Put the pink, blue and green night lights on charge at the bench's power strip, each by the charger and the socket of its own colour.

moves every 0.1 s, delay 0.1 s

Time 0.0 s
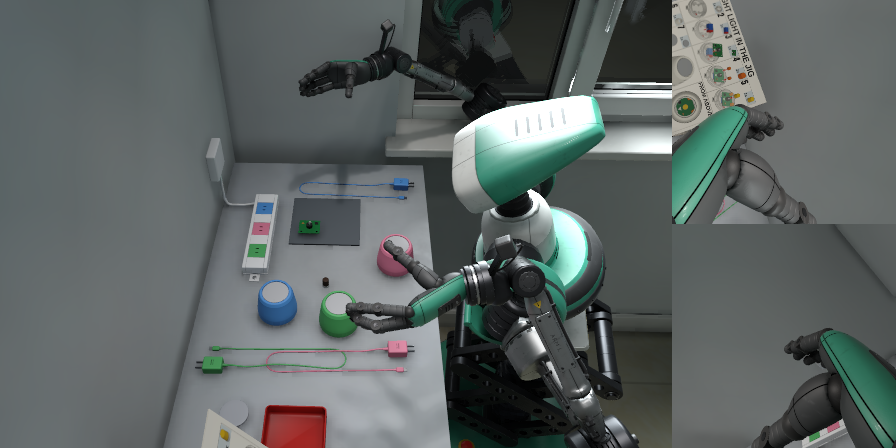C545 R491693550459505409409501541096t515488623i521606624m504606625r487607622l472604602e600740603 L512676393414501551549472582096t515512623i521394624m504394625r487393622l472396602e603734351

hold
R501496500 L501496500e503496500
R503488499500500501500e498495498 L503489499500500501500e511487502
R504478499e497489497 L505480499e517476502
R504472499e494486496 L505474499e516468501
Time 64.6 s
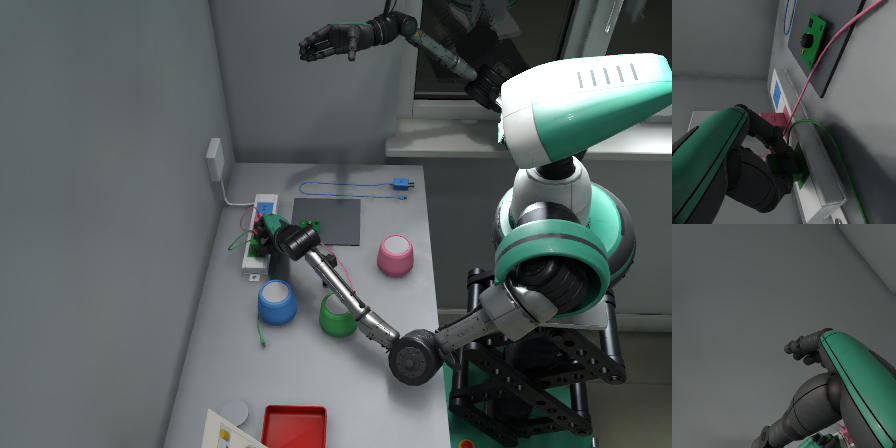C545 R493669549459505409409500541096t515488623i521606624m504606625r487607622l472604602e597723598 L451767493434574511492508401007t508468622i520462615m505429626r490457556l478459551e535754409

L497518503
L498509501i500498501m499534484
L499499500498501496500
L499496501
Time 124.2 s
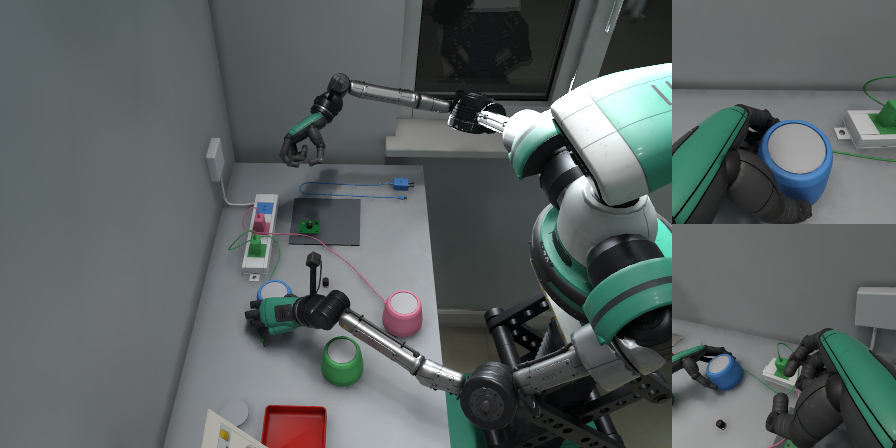C545 R478729521511564424401500486010t518529606i518565608m507543574r490540566l479539559e580714556 L463770451489576563598500517078t515499624i521406625m504405625r488410622l473414610e565739380

Li499532498r500508500
hold
Ll499497499
hold
L500499500
L500495500e498497497
L501490501
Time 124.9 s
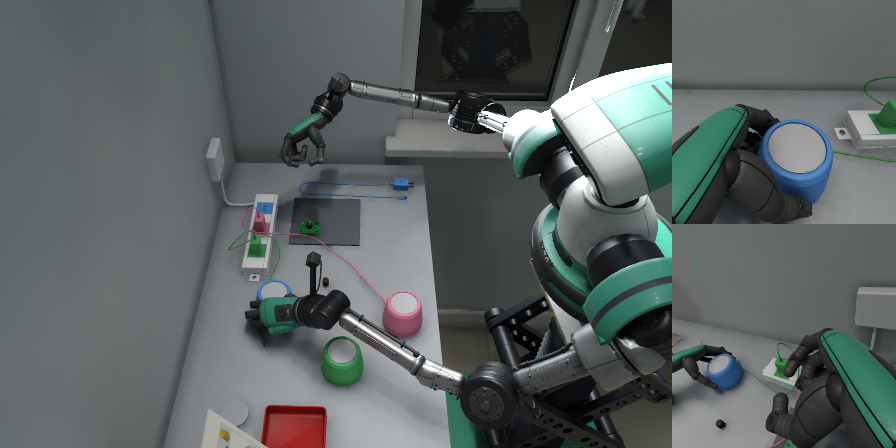C545 R478729521511564424401500486010t518529606i518565608m507543574r490540566l479539559e580714556 L463770451489577563598500518078t516498625i521406625m504406625r487412622l473414610e565739380

L505483503500503500500
L510480508500506500500
L520478517500512500500
L530480525500517500500
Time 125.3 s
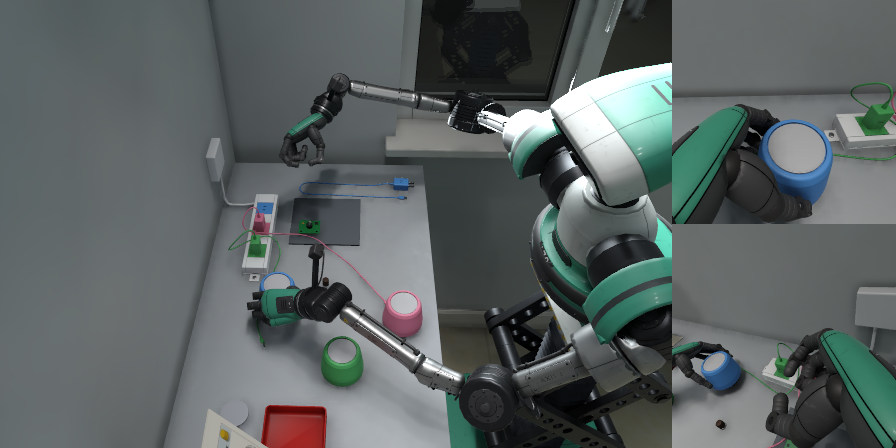C545 R478729521511565424401500486010t518529606i518565608m507543574r490540566l479539559e580714556 L465763454492577564599500512078t516498625i521406625m504406625r487412622l473414610e564738378

L537483530500520500500
L540486531500521500500
L544491531500520500500
L546495529500518500500e504505497
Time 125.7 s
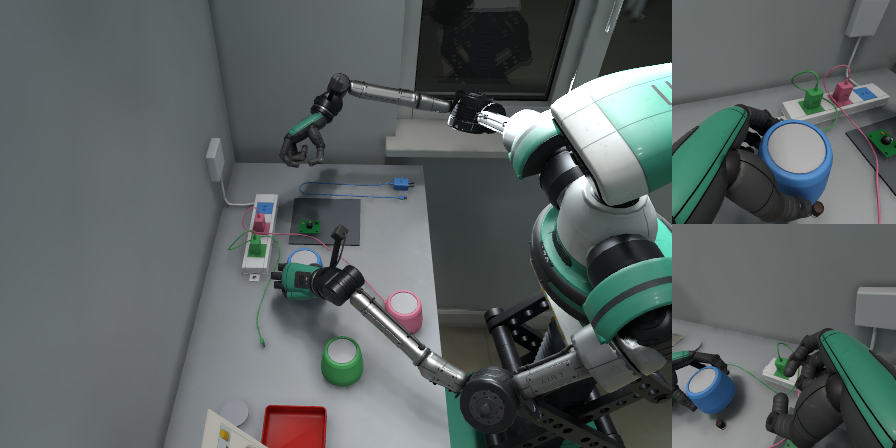C545 R478729521511564424401500486010t518529606i518565608m507543574r490540566l479539559e580714556 L481757466510577563599500485078t516498625i521406625m504406625r487412622l473414610e564738377

L547500527500516500500e506507497
L547502526501515500500e507508499
L548504527501516500500t501448489r501507500
L548504528500516500500
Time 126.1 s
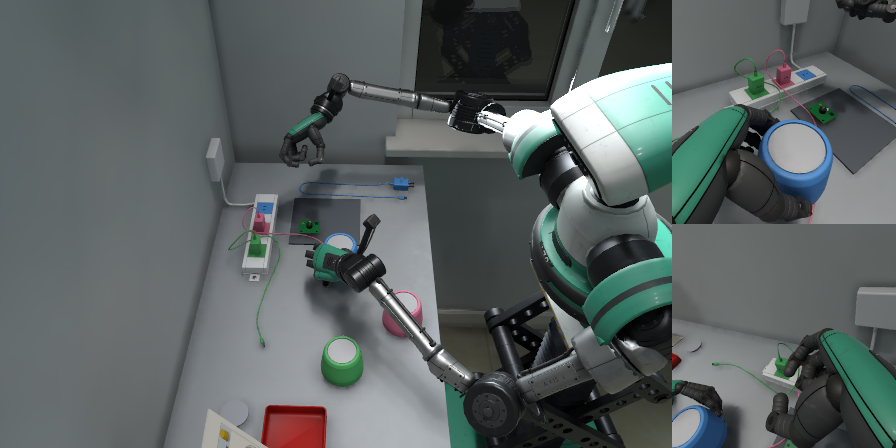C545 R478728521511564424401500486010t518529606i518565608m507543574r490540566l479539559e580714556 L500757477523577560593500463078t516498625i521406625m504406625r487412622l473413610e566741377

L546506530500516500500
L543508532500517500500
L541511533500518499500
L540513533500518499500
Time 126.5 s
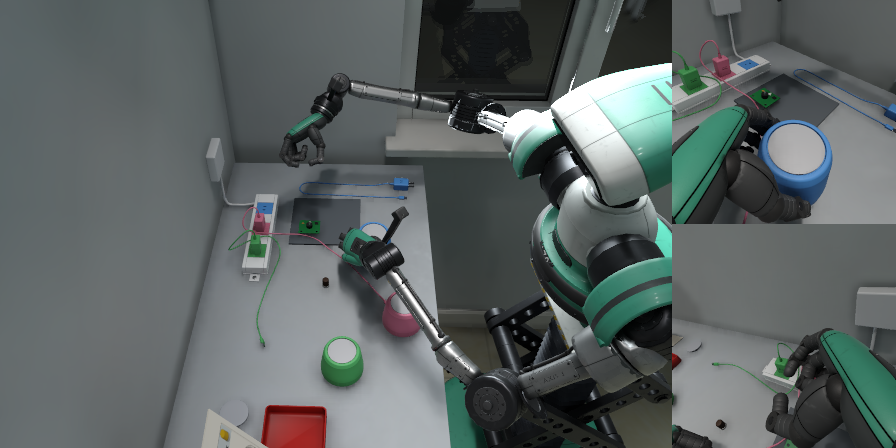C545 R478729521511565424401500486010t518529606i518565608m507543574r490540566l479539559e580714556 L519761489536577552582500443078t514498625i521406625m504405625r487412622l473413610e568743380

L535513529500516500500e499499517
L528513524500513500500e494493511
L517513514500508500500e493492504
L507512506e496495500
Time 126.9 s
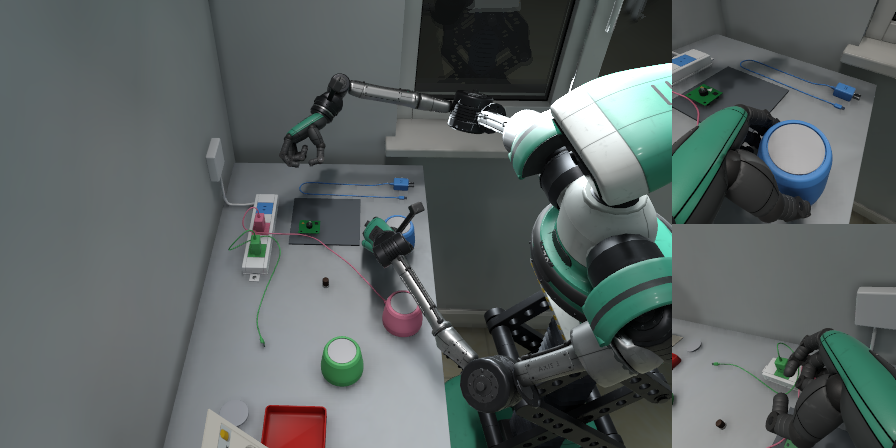C545 R478729521511564424401500486010t518529606i518565608m507543574r490540566l479539559e580714556 L533766500547577543568500427078t514498625i521406625m504405625r487412622l473413610e568743387

L502511501e498497497
L500507500e498497497
L500503499e498498498
L500502499
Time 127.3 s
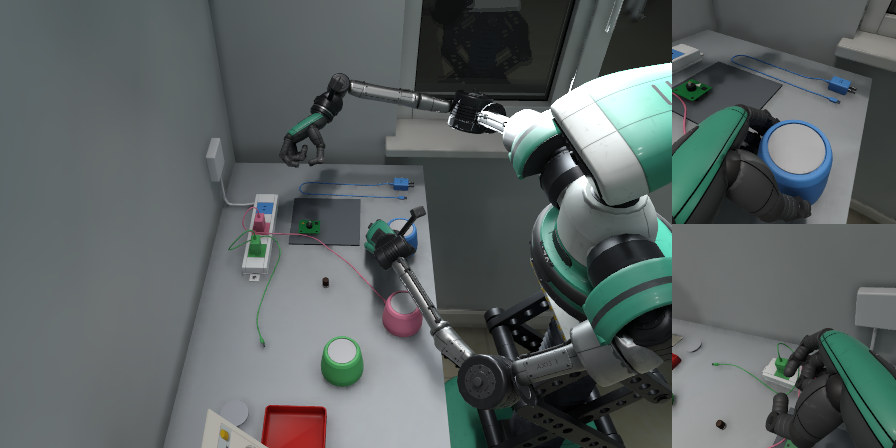C545 R478728521511565424401499486010t518529606i518565608m507543574r490540566l479539559e580714556 L534770501548577543567500426078t515498625i521406625m504406625r487412622l473413610e566741387

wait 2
Lt500472499i499516501m500509500r501503500l500499500
Lt499500500i500500501m500500501r500499500l500501500
Lt499501500i500499500m500499500l500499500
Lt499501500i500499500m500499500r500498500l500498499
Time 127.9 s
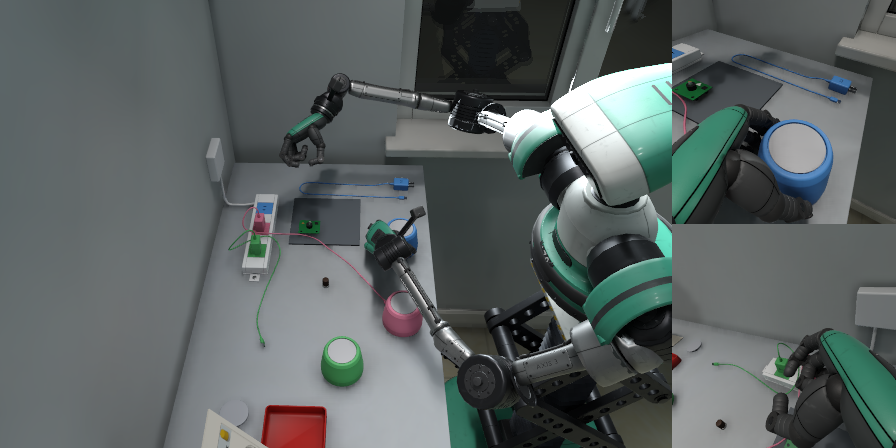C545 R479729521511564424401500486010t518529606i518565608m507543574r490540566l479539559e580714556 L534770501548577543567500426081t516501624i521405626m504404626r488411622l473413610e566741387

L500500500t500501500i500498499m500498499r500498500l500497499
Lt500501500i500498500m500497500r500497500l500497499
Lt500508499i500494500m500492500r500489500l499489496
Lt500510498i500493499m500491500r500485500l499487494
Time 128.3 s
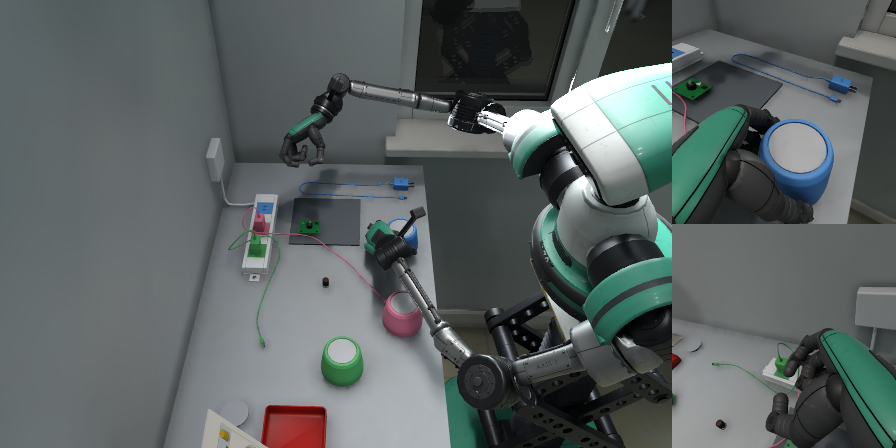C545 R478729521511564424401500486010t518529606i518565608m507543574r490540566l479539559e580714556 L534770501548577543567500426087t515503624i521402625m504401625r488408622l473409608e566741387

Lt500508499i500494499r500488500l500489495
Ll500494497
hold
hold
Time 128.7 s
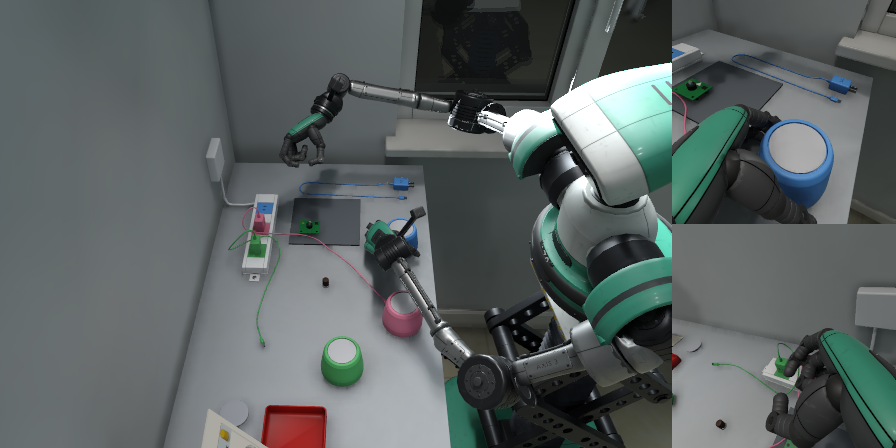C545 R478728521511565424401499486010t518529606i518565608m507543574r490540566l479539559e580714556 L534770501548577543567500426096t515513623i522394624m504394625r487393622l472396603e566741387

R498503487504499500500 L498494498
R495508472508497499500 L496487496
R492515454513495499500 L492478492
R490519442517494500500 L488472488
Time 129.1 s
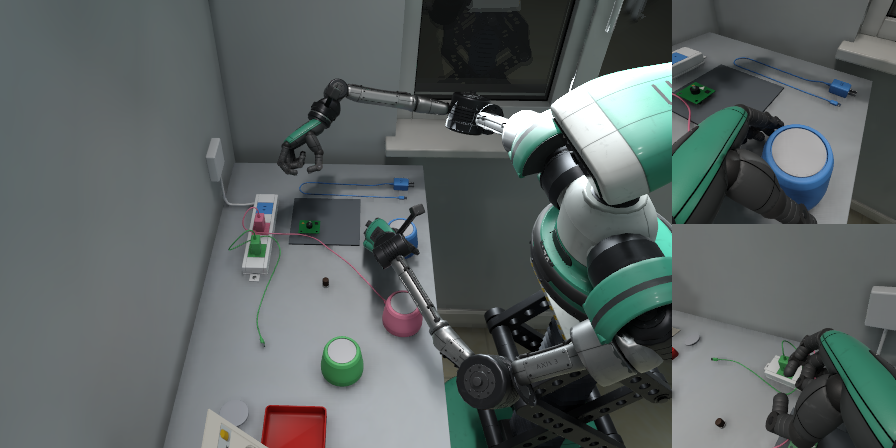C545 R477731514513570429401501483010t518529606i518565608m507543574r490540566l479539559e578714555 L533767500548577543567500426096t515513623i522394624m504394625r487393622l472396602e565740386

R488523437518494502500 L485467484
R486526438517495503500e473506478 L485465479501499501500
R484529440516497504500 L484468468502497502500
R482530442516498505500 L484474456502495504500
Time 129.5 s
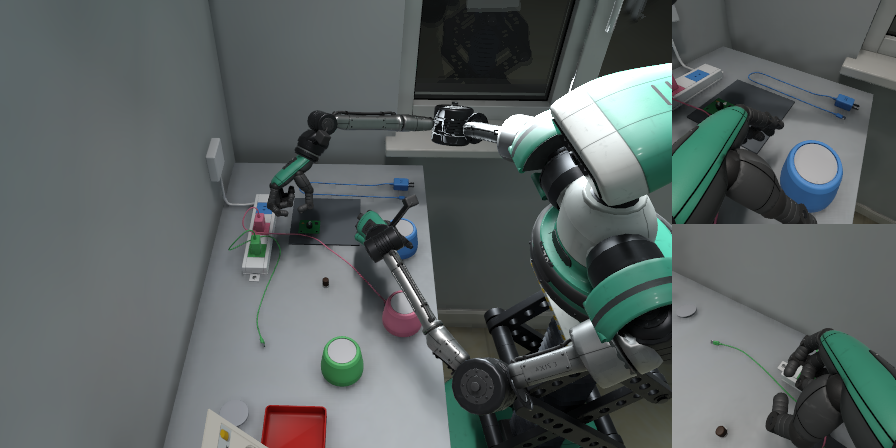C545 R472742490517585450403504476010t518529606i518565608m507543574r490540566l479539559e568717548 L527754493546577544568501427096t515513623i522394624m504394625r487393622l472396602e562736383

R482531442515498506500 L485480446503493505500e508498453
R481533442515498506500 L485484442503492505500e513499450
R481534443514496506500 L485489440502489504500e518500450
R480535444513494506500 L486493440501486502500e522501452
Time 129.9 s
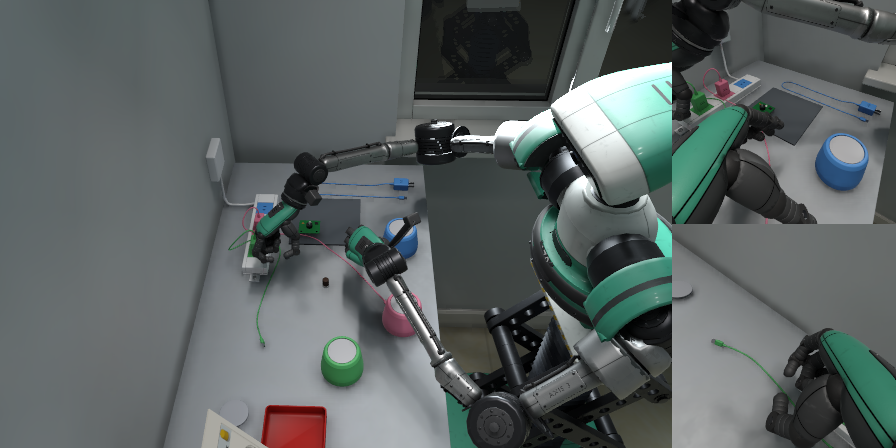C545 R464755467511594469404503473010t518529606i518565608m507543574r490540566l479539559e556720534 L520746471536578552575509435096t515513623i522394624m504394625r487393622l472396602e565735365

R479536446512493506500 L486497439500482500500e526499453
R479536447511493506500 L486499439500479499500
R483530456509494506500 L486502439500478498500
R488522468507495504500 L486503440500478498500
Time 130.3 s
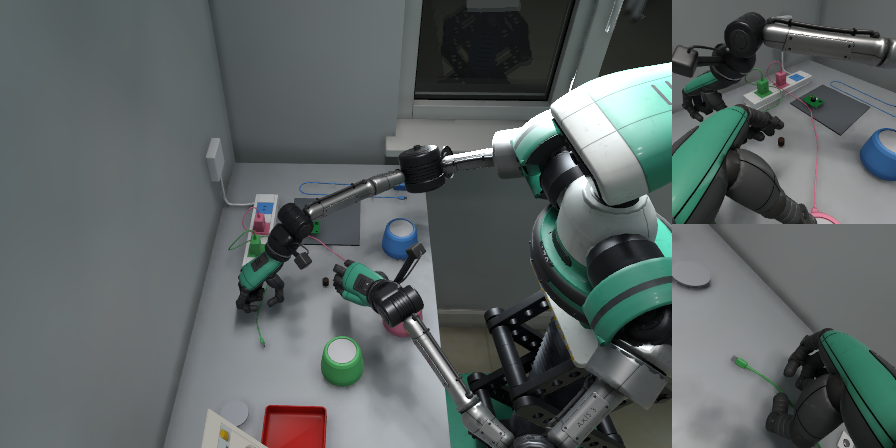C545 R456769446507599486407501463010t518529606i518565608m507543574r490540566l479539559e546722512 L514745446520578559590510457096t515513623i522394624m504394625r487393622l472396602e575735346

R494512485 L486505441500477497500
R498505496501500501500 L487508441500476496500
L486511441500474495500
L487512444500475495500
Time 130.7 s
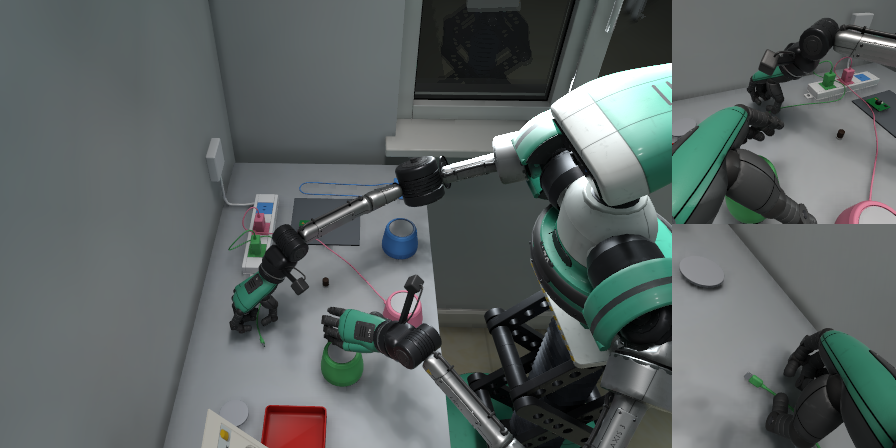C545 R453774440504600491408500460010t518529606i518565608m507543574r490540566l479539559e544721501 L507747422503577564599506489096t515513623i522394624m504394625r487393622l472396602e588733332

L489511453501479495500
L492508465501484497500
L495505482500491498500
L498501494
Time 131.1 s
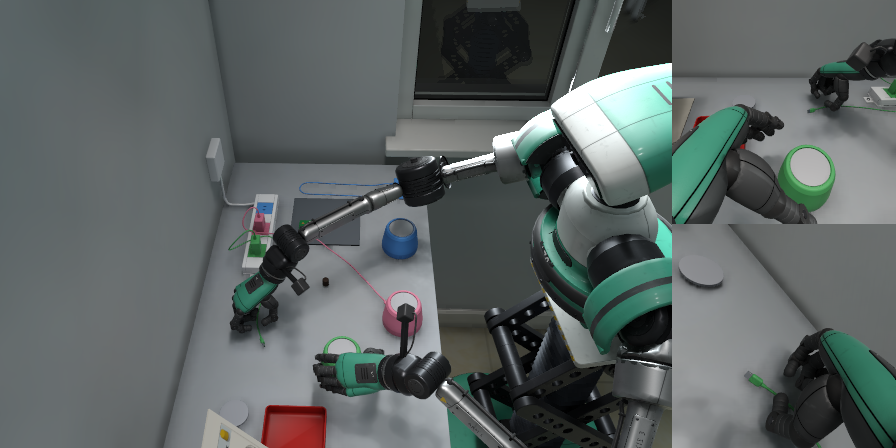C545 R453774440504600491408500461010t518529606i518565608m507543574r490540566l479539559e544721501 L503751404489576563599501517096t515513623i522394624m504394625r487393622l472396602e597731325

hold
R500499500
hold
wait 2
R500499500
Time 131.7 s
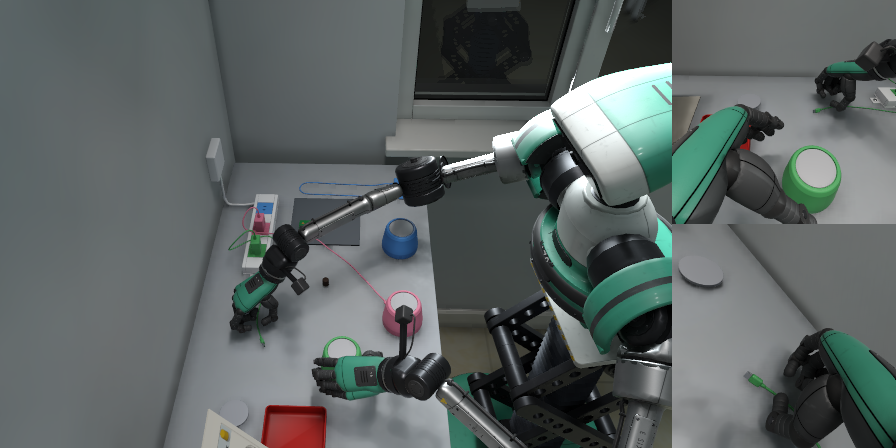C545 R453774440504599491408500461010t518529606i518565608m507543574r490540566l479539559e544721501 L502751404489577563598500517096t515513623i522394624m504394625r487393622l472396602e598730325

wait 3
R503506495500506500500
R505511492500511500500
R505513492500509500500
R502511497500505500500
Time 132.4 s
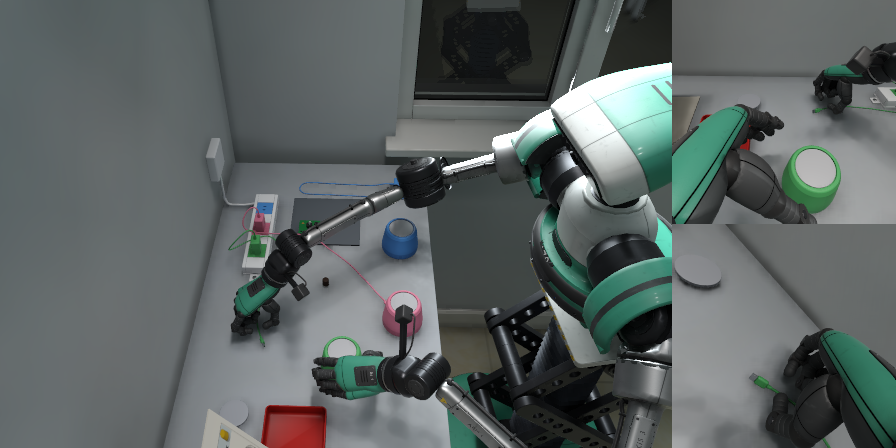C545 R454776438503599490405500468010t518529606i518565608m507543574r490540566l479539559e544723500 L502751404489577563598500517096t515513623i522394624m504394625r487393622l472396602e598731325

R501510500
R500509500
R500505500
hold
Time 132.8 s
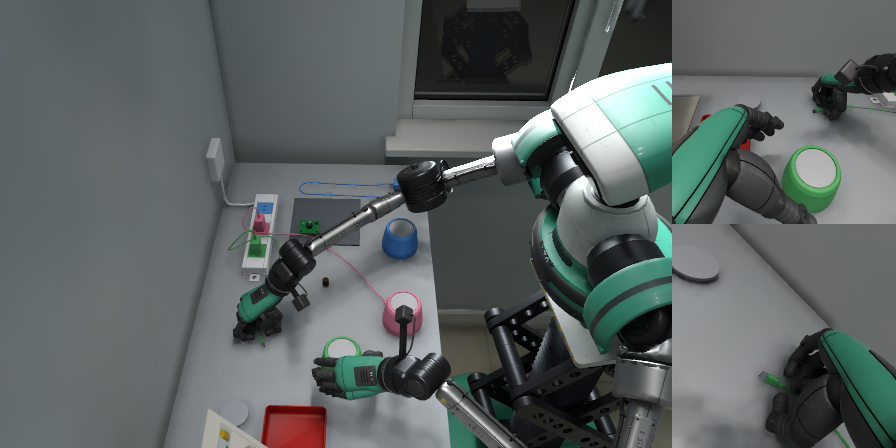C545 R455780438503599490404500472010t518529606i518565608m507543574r490540566l479539559e545724499 L502751404489577563598500517096t515513623i522394624m504394625r487393622l472396602e598731325

hold
R500502500t499500501
R500503500t500502501i500498501
Rt500505500i500496500
Ri500495500
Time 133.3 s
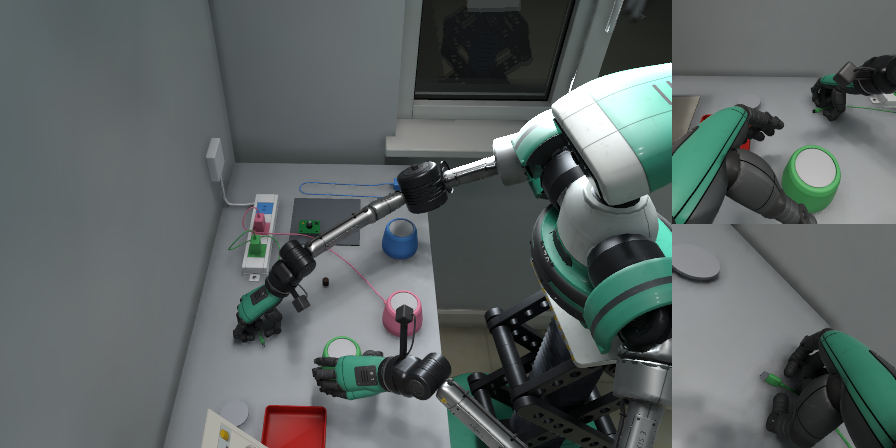C545 R455780438503599490404500472009t518530606i518564608m507543574r490540566l479539559e545724499 L503751404489577563598500517096t515513623i522394624m504394625r487393622l472396602e598730325

Rt500503500i500495500
Ri501496501
Rt500501501i501496501
Rt500502501i501496501
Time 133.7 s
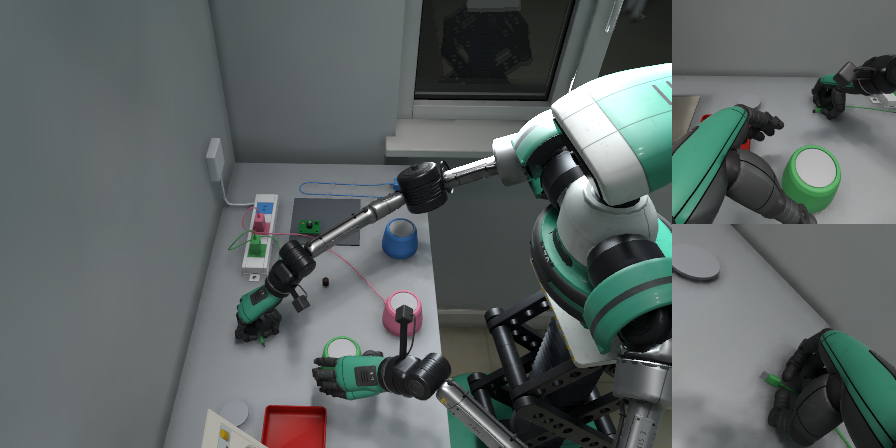C545 R454780438503599490404500472002t518534606i519558607m507543574r490540566l479539559e545724499 L503751404489577563598500517096t515513623i522394624m504394625r487393622l472396602e598731325

Rt500503500i500495500
Rt500503500i500495500
Rt500503500
Rt500499500i500499500
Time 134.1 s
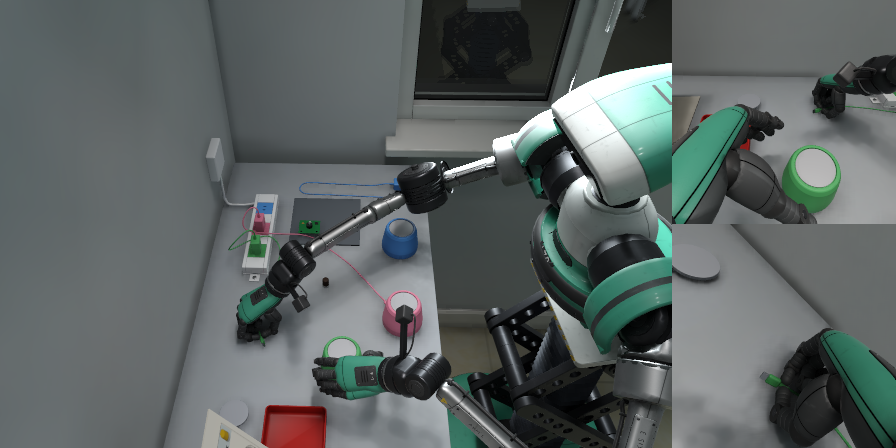C545 R454780437503599490404500472000t518536606i519553608m507543574r490540566l479539559e545724499 L503751404489577563598500517096t515513623i522394624m504394625r487393622l472396602e598731325

Rt500502499i500497499m500500498r500501498l500500499
Rt500503498i501496498m500500497r500500497l501500497
Rm500500497r500500497
R501503501m500500497r500500497l501500497
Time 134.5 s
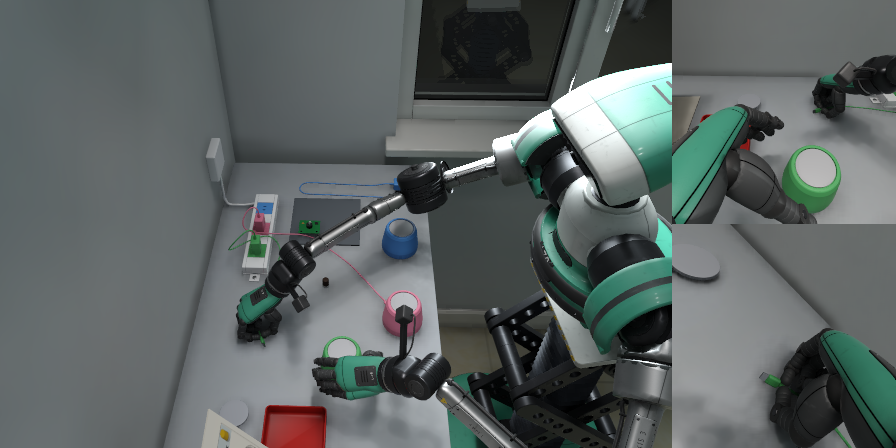C545 R454780437503599490404500472000t518537605i519552607m507543572r490540564l479539558e545724499 L503751404489577563598500517096t515513623i522394624m504394625r487393622l472396602e598731325

Rt500503499m500500497r500500497
Rm500500497r500500497l500500498
Rt500506498i500495498m500500497r500501498l500501498
Rt501514492i502487492m500501498
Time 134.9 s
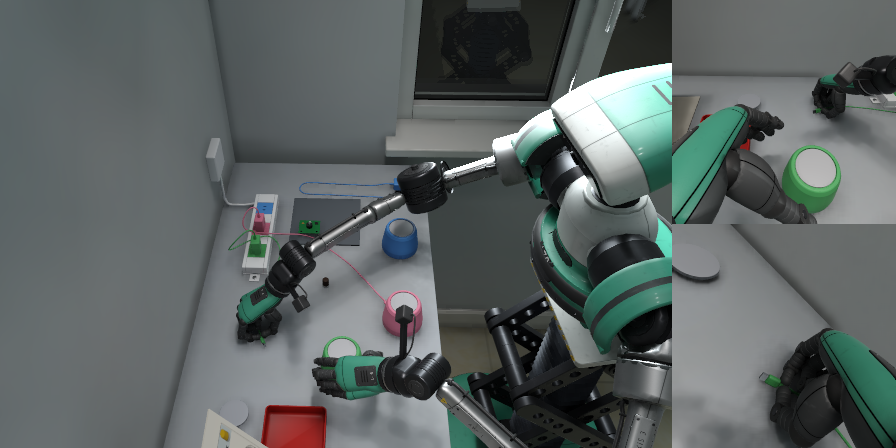C545 R454780438503599490404500472000t518537605i520552607m507544568r490540560l479539555e545724499 L503751404489577563598500517096t515513623i522394624m504394625r487393622l472396602e598731325

R501502501t503523484i505480484r500501499l500501499
R500501501t504526480i506477479m500501498r500501498l500501499
R500500500t505526481i506477480m500501498l500501498
R500496499i506477481m500500498r500501498 L500500500
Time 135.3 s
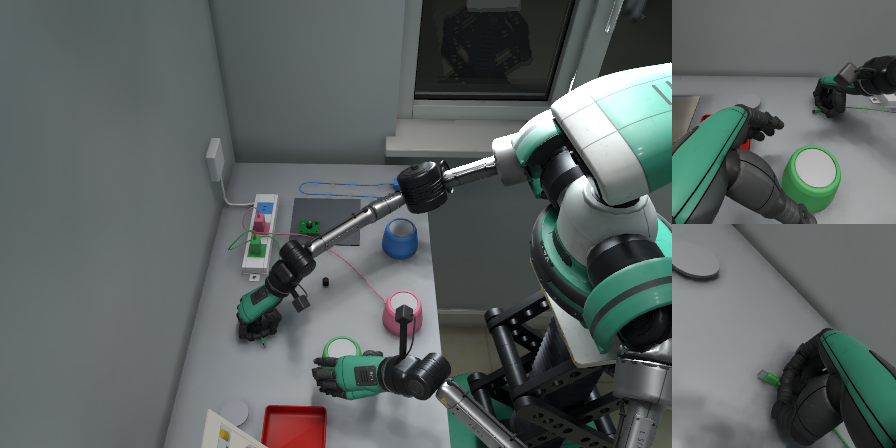C545 R455781438503599490404500472000t518540604i520550606m507545565r490541558l479541553e545724499 L502751404489577563598500517096t515513623i522394624m504394625r487393622l472396602e598731325

R501492499t504523483i505479483
R500490500t504522485i505479484m500500499r499501499l500501499
R500490501t503519487i504482486m500500499r499501499
R500493500t502516491i503485490m500501498r500501498l500501499
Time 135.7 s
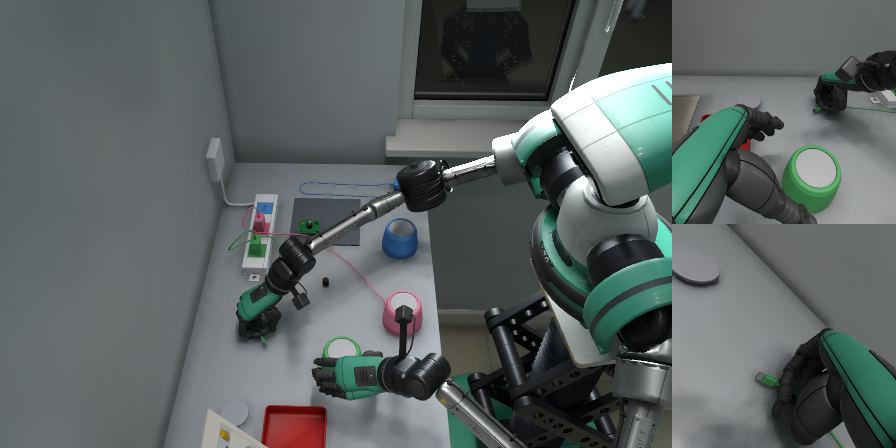C545 R455778438503599490404500472000t518540606i519550607m507545564r490542557l478542551e545724500 L502751404489577563598500517096t515513623i522394624m504394625r487393622l472396602e598731325

Rt502513493i503488492
Rt501510494i502490493m500500501r500501500
Rt501508496i501493495m500499503r500500502l501499502
Rt501506497i501495496m500499504r500499503l501498503
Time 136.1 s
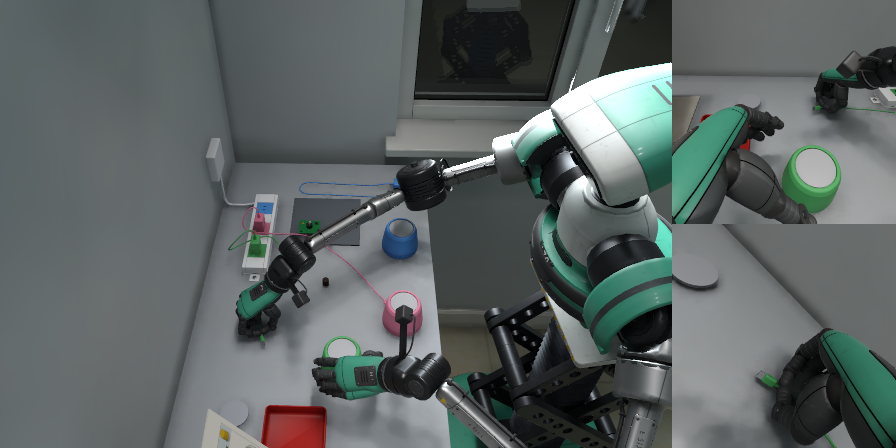C545 R455777438503599490404500472000t517538607i520550608m507545563r490543556l478542551e545723500 L502751404489577563598500517096t515513623i522394624m504394625r487393622l472396602e598731325

Rm500499504r500498504l501498503
R500500501m500499503l500499503
Rm500499503r500499502
Rr500500502
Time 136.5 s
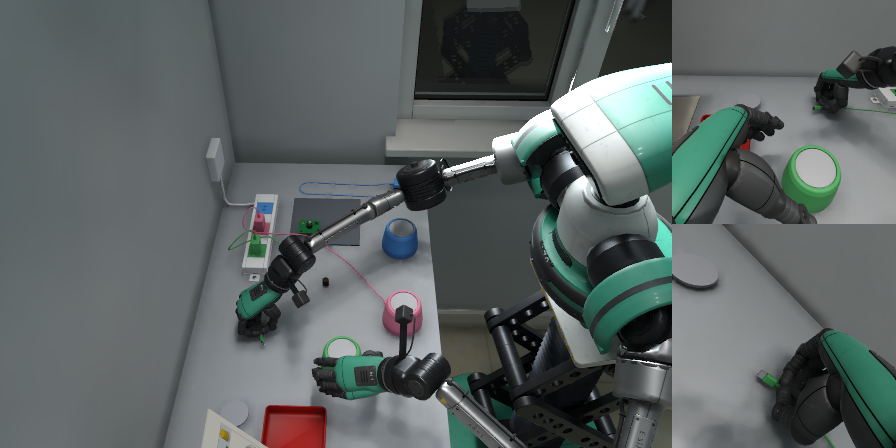C545 R455777438503599490404500472000t517538607i519551608m507544568r490541560l478540555e545723500 L502751404489577563598500517096t515513623i522394624m504394625r487393622l472396602e598731325

Rl501500501
hold
hold
L498508505e498502502
L495517509
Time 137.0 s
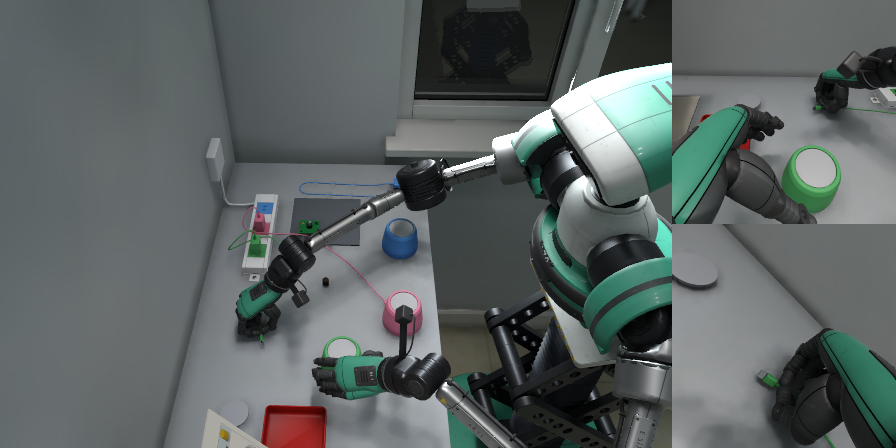C545 R455777438503599490404500472000t517538607i519551608m507543569r490541562l479540556e545723500 L502751404489577563598500517096t515513623i522394624m504394625r487393622l472396602e598731325

L494526514
L494529516
L496529516
L497526513
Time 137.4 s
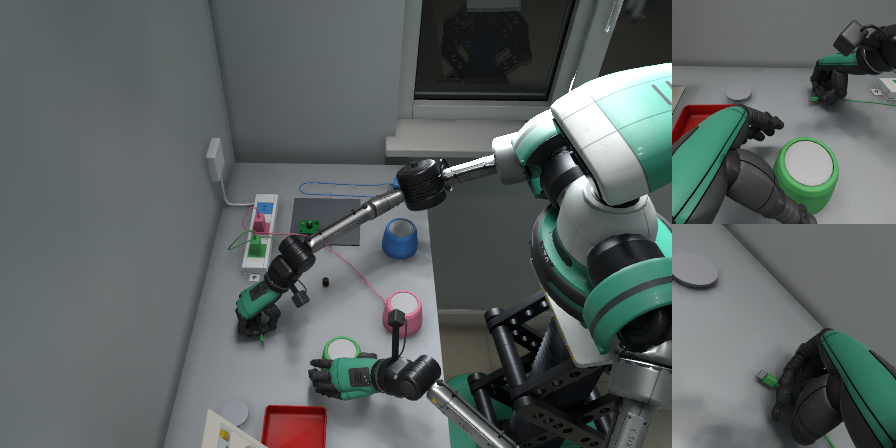C545 R455777438503599490404500472000t517538607i519551608m507543569r490541562l479540556e545723500 L500762409489577563598500517096t515513623i522394624m504394625r487393622l472396602e596735329

L498520510
L499514508
L500507505
hold
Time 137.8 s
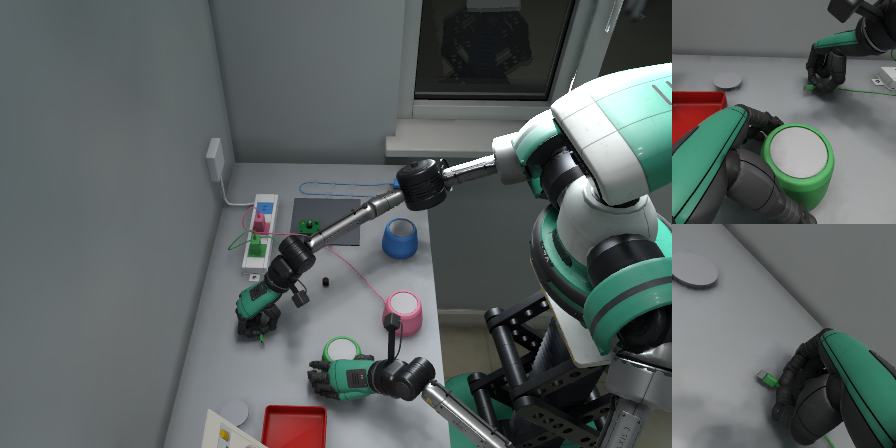C545 R455777438503599490404500472000t517538607i519551608m507543569r490541562l479540556e545723500 L499769413489577563599500517096t515513623i522394624m504394625r487393622l472396602e595740334

hold
Lt500492502i499502501m500503500r500503500l500502501
Lt500490501i499505501m500505500r500505500l500504502
Li500504501m500505500l500504502
Lt499495500i500506500m500505500r500504499l500505502
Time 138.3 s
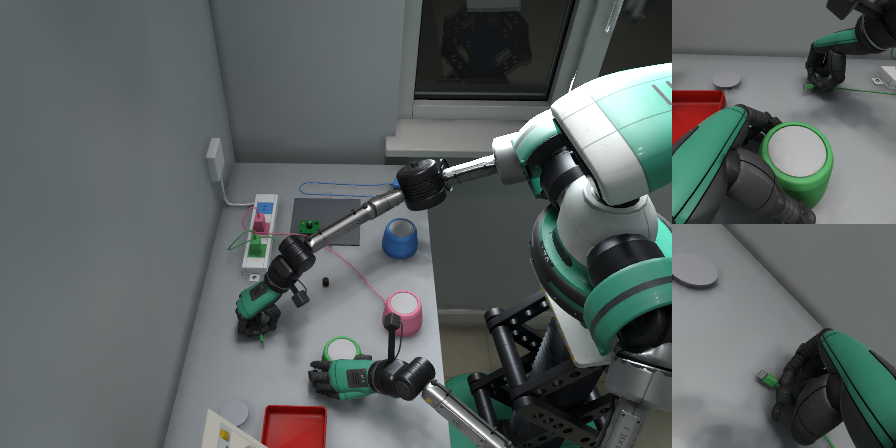C545 R455777438503599490404500472000t517538607i519551608m507543569r490541562l479540556e545723500 L499769414489577563598500517094t516506624i521397625m504396625r488397622l472400605e595740334

Lt499494500i500505500m500505500r500504500l500505502
Lt500493500i500505500m500505500r500504500l500505502
Lt500497500i500505500m500505500r500505500l499506501
Lt500498500i500501500m500501500r500505500l499501500
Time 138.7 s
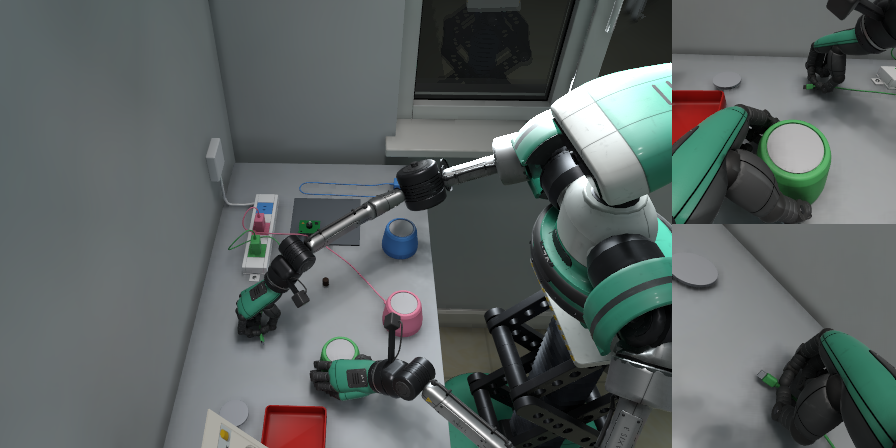C545 R455777438503599490404500472000t517538607i519551608m507543569r490541562l479540556e545723500 L499769414489577563598500517082t515500624i521403625m504402625r488402622l473410609e595740334

Lt501478500i500510501m500505500r500505500l499495498
Lt502458495i500519501m500509500
Lt504446488i499529500m500515499
Lm500516500r500507500
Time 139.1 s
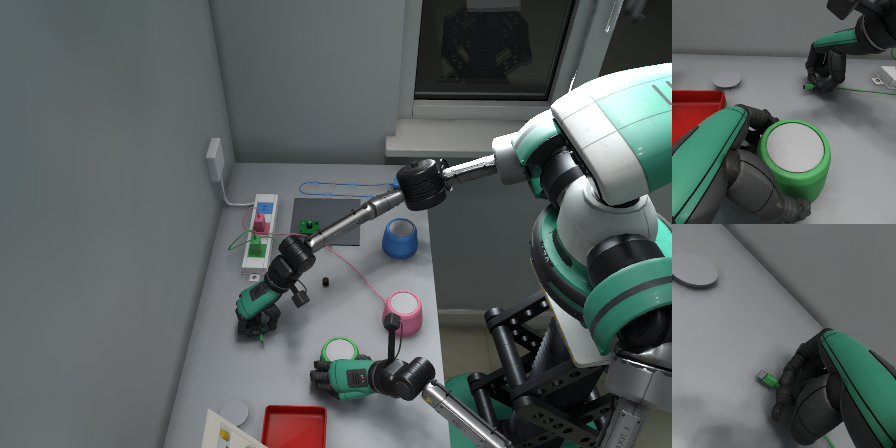C545 R455777438503599490404500472000t517538607i519551608m507543569r490541562l479540556e545723500 L499769414489577563598500517079t515497624i521404625m504403625r488408622l473412609e595740334

Li499532499m501519499l499498499
Li499533499
Lr501507500
hold
L500498500
L501495499
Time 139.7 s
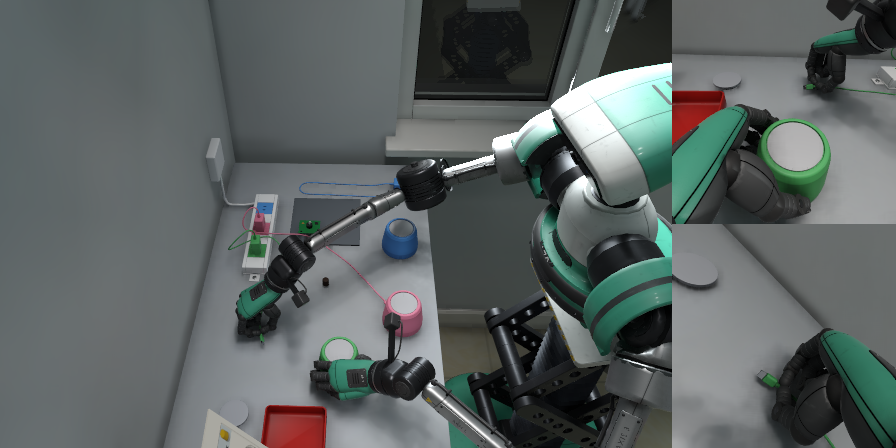C545 R455777438503599490404500472000t517538607i519551608m507543569r490541562l479540556e545723500 L499769414489577563598500517077t516496625i521403625m504403625r487409622l473413610e595740334

L505492499500496500500
L510490498500492500500
L519494496500486500500
L523498494500482500500
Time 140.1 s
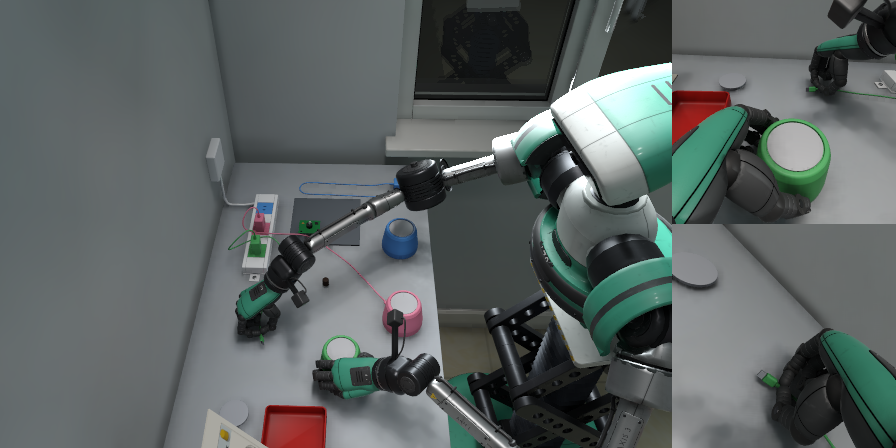C545 R454777438503599490404500472000t517538607i519551608m507543569r490541562l479540556e545723500 L501767413486577562597500523077t516496625i521404625m504403625r487409622l473413610e597741334

L520503496501485500500
L512506498501491500500e511506502
L505510499500496500500t502449487r501507500e505503501
L501511500e503502501
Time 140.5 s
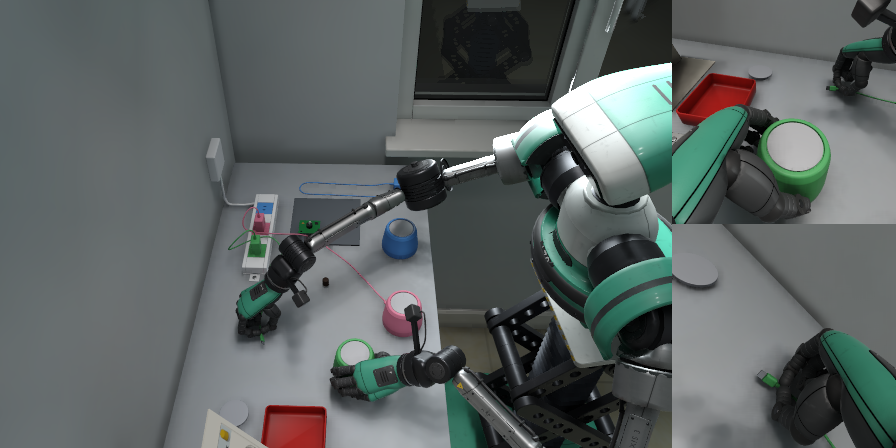C545 R455777438503599490404500472000t517538607i519551608m507543569r490541562l479540556e545723500 L508767411473576559591500541077t516496625i521404625m504403625r487409622l473413610e604744334

L500509500
L501508500
L501508500
hold
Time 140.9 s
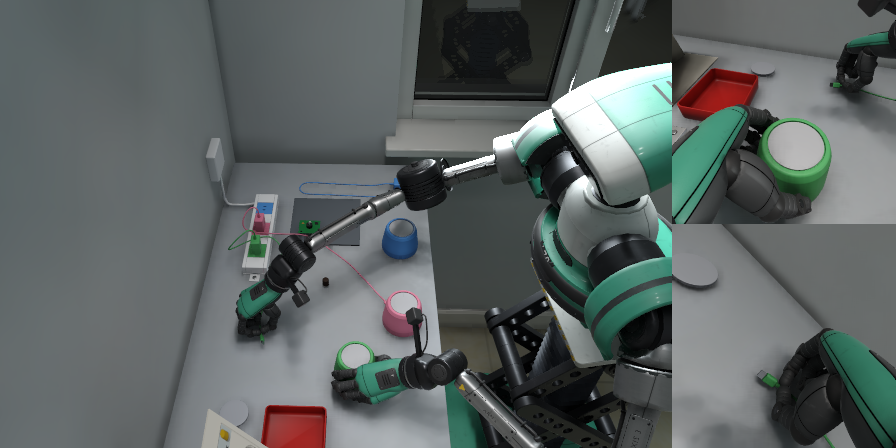C545 R455777438503599490404500472000t517538607i519551608m507543569r490541562l479540556e545723500 L508770411472576558591501542077t517495625i522403625m504403625r488409621l473412610e605745334

hold
R505497495499499500500
R510493490497497499500
R517489484495496499500 Lt499449487
